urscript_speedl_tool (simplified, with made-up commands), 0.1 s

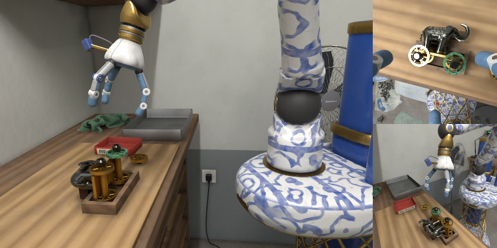R -177 133 654, -31 93 -16, 42 29 86, 111, tips 0 -65 147, 54 31 147, -54 31 147. Base. Camera 378, -1 28 96, 100 3 0

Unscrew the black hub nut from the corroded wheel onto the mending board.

speedl(in_tool([0.010, 0.014, 0.019, -0.09, 0.00, 0.74]), a=5)
rq_move(83)
set_thumb([0.000, 0.029, 0.000])
set_index([-0.028, -0.021, 0.000])
set_middle([0.028, -0.021, 0.000])
set_base([0.000, 0.000, 0.00])
